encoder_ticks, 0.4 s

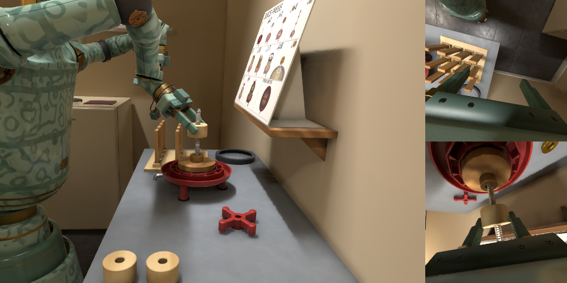R joints 127 -8 -121 101 -143 106 -77, 533 -6 189, 70 -36 -62, 46 89 1, 54. L joints 158 84 -126 116 153 -133 82, 389 425 276, 0 0 -100, 0 100 0, 110. Torso joints 246. Base. Camera 485 -851 362, 10 96 -24, 99 -10 4
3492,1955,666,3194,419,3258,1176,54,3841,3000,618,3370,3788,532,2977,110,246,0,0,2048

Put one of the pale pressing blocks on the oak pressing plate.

3422,1934,625,3174,378,3241,1223,44,3847,3000,619,3369,3799,522,2985,110,243,0,0,2048
